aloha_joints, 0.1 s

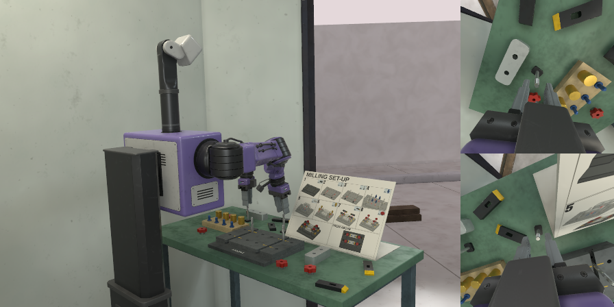R joints 90 -6 62 45 -58 -76 83, 634 21 104, 21 -3 -98, -17 -99 0, 32. L joints 84 25 76 44 -56 -89 -25, 658 265 95, 0 0 -100, -94 -34 0, 32. Torso joints 825. Base. Camera -788 -1186 613, 67 73 -13, 73 -68 -4
[1.472, 0.435, 1.326, 0.773, -0.969, -1.560, -0.429, 0.34, 1.576, -0.112, 1.074, 0.778, -1.019, -1.327, 1.443, 0.34, 0.825, 0.000, 0.000, 0.000]

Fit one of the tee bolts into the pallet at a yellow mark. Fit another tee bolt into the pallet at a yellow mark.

[1.425, 0.394, 1.316, 0.698, -0.981, -1.509, -0.482, 0.34, 1.577, -0.111, 1.074, 0.780, -1.020, -1.327, 1.444, 0.34, 0.825, 0.000, 0.000, 0.000]
